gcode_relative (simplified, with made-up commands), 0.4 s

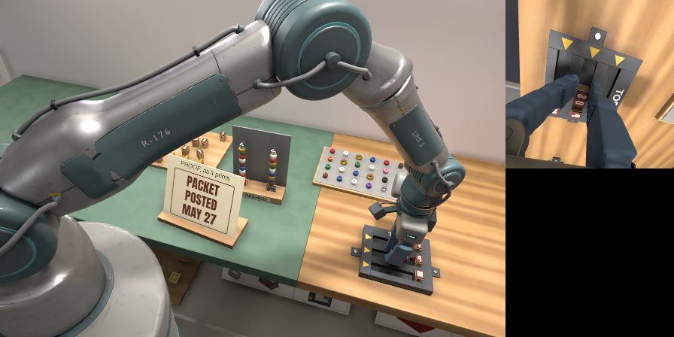R 249 -617 31, 4 0 -100, 96 -29 4, 19. Base. Camera -249 -298 686, 76 0 -65, 2 -100 2

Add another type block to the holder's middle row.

G91 G1 X-2.4 Y-8.1 Z0.5 A0.0 B0.0 C0.0 S15.1
